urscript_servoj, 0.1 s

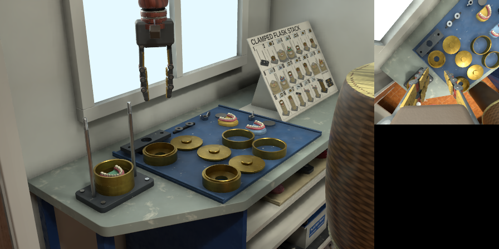R joints -12 30 32 79 1 39 48, 649 134 214, 1 1 -100, -59 -81 -1, 44. Torso joints 444. Base. Camera -200 819 568, 68 -63 -38, -69 -73 -3
servoj([-0.2088, 0.5268, 0.5522, 1.3746, 0.0092, 0.6755, 0.8297])
rq_move(169)
set_torso([0.444])
set_base([0.000, 0.000, 0.0000])

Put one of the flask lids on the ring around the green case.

servoj([-0.1553, 0.5798, 0.5738, 1.3527, -0.0021, 0.6204, 0.7714])
set_base([0.000, 0.000, -0.0001])
